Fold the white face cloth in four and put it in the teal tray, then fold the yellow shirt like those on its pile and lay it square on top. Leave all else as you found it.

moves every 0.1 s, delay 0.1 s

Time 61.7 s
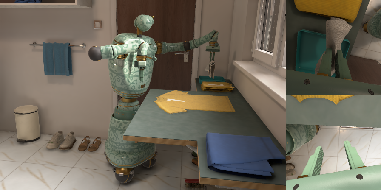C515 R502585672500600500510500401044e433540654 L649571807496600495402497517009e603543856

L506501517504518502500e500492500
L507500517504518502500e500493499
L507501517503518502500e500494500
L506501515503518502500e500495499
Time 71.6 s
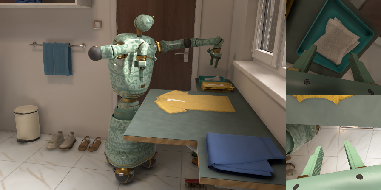C515 R502585672500600500510500401044e433540654 L657582822492598516475482595068e603535854

L500496502499499499503
hold
L499500500500500500500
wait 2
L501498497500502498500
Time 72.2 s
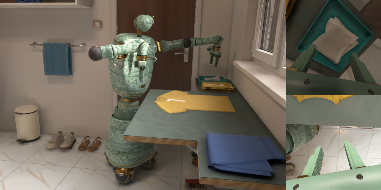C515 R502585672500600500510500401044e433540654 L657581823492599514472485595071e602535856

L502497493499505494505
L502496487498509491500
L503495483497511488504
L504494481496513487500
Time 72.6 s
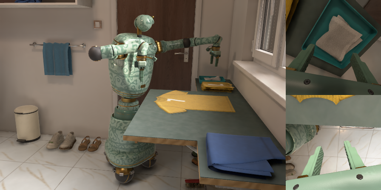C515 R502585672500600500510500401044e433540654 L658580820501599513478488597076e602535857

L504494480496514486505
L504494479496514485500
L503493479496513485503
L503493479496513486500
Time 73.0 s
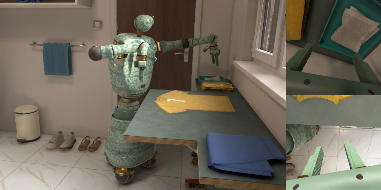C515 R502585672500600500510500401044e433540654 L660577811523597506495495600085e600537861

L503493481496512487500
L502494485497510490500
L501496489498507493500
L501498495499504496500
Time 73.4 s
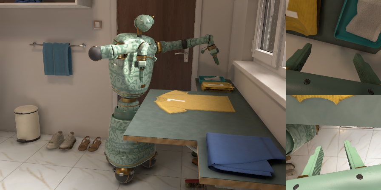C515 R502585672500600500510500401044e433540654 L661575803540591496512499599088e598539864

L500499499499501499503
L500499500499500500500
hold
hold
